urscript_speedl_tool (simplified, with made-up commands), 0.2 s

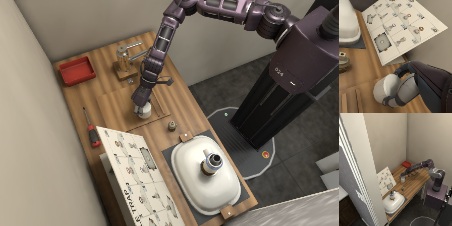R -52 937 482, -1 100 0, -51 -1 -86, 51, tips 13 5 105, 20 68 105, 5 68 105, -8 34 49, -18 34 44. Camera 1021, 5 90 44, 100 -6 0

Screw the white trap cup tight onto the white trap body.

speedl(in_tool([-0.001, 0.000, -0.018, 0.00, 0.00, 0.00]), a=5)
rq_move(140)
set_thumb([-0.002, 0.002, -0.005])
set_index([0.000, 0.000, 0.000])
set_middle([0.000, 0.000, 0.000])
set_ring([0.000, 0.002, -0.005])
set_little([0.000, 0.000, 0.000])
